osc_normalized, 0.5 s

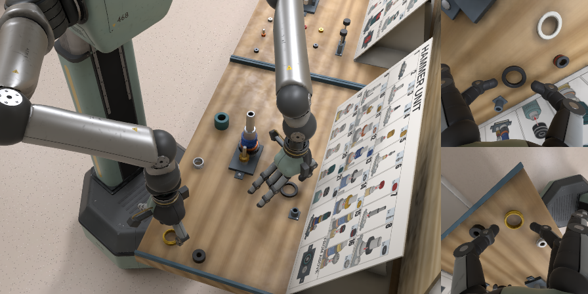R 498 -281 841, -1 0 -100, -99 17 1, 54, tips 0 -37 145, 23 98 133, 0 35 147, -23 103 129. L 625 26 826, 1 0 -100, 34 94 0, 55, tips 0 37 134, 23 -103 129, 0 -35 135, -23 -103 129. Camera 1014 -663 1945, -42 46 -78, 74 67 0

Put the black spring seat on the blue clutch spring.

[0.000, 0.000, 0.000, 0.000, 0.000, 0.000, 0.13, 0.000, 0.000, 0.000, 0.000, 0.000, 0.000, 0.000, 0.000, 0.000, 0.000, 0.000, 0.000, 0.002, -0.008, -0.112, 0.000, 0.000, 0.000, 0.13, 0.000, 0.000, 0.000, 0.000, 0.000, 0.000, 0.000, 0.000, 0.000, 0.000, 0.000, 0.000]
